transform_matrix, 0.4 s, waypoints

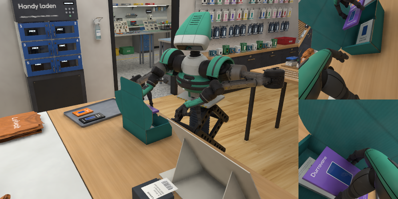R 483 -12 147, 4 0 -100, 99 -11 4, 83, tips 15 -7 124, 23 91 126, 6 91 125, -10 43 56, -22 42 51. L 430 279 150, 18 -2 -98, -53 84 -12, 96, tips 15 12 123, 23 -106 124, 6 -106 125, -10 -40 66, -21 -39 60. Base. Camera 1337 1035 706, -61 -71 -35, -76 65 -2
right matrix: 0.111 0.993 0.039 0.483 0.994 -0.111 0.000 -0.012 0.004 0.039 -0.999 0.147; gripper: 0.083; thumb: 0.015 -0.007 0.124; index: 0.023 0.091 0.126; middle: 0.006 0.091 0.125; ring: -0.010 0.043 0.056; little: -0.022 0.042 0.051
left matrix: -0.832 -0.525 0.178 0.430 -0.537 0.843 -0.024 0.279 -0.137 -0.116 -0.984 0.150; gripper: 0.096; thumb: 0.015 0.012 0.123; index: 0.023 -0.106 0.124; middle: 0.006 -0.106 0.125; ring: -0.010 -0.040 0.066; little: -0.021 -0.039 0.060
base: 0.000 0.000 0.000

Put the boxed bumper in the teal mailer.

right matrix: 0.105 0.994 0.040 0.492 0.994 -0.105 0.003 0.013 0.008 0.039 -0.999 0.068; gripper: 0.069; thumb: 0.016 0.025 0.127; index: 0.023 0.075 0.126; middle: 0.005 0.073 0.123; little: -0.021 0.041 0.052
left matrix: -0.832 -0.525 0.178 0.430 -0.537 0.843 -0.025 0.278 -0.137 -0.117 -0.984 0.150; middle: 0.005 -0.106 0.125
